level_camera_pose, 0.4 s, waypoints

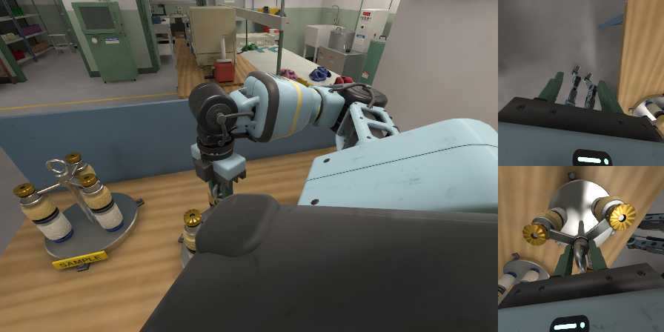R -62 359 353, -1 100 0, 73 1 -68, 29. L -388 265 -189, 0 100 0, 11 1 99, 64. Base. Head -66 38. Camera 581, 0 61 79, 100 0 0
R484590338499600500573501432029 L403566203500600500511501599064 B500500500 E500500

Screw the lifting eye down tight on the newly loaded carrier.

R484590338499600500597501476056
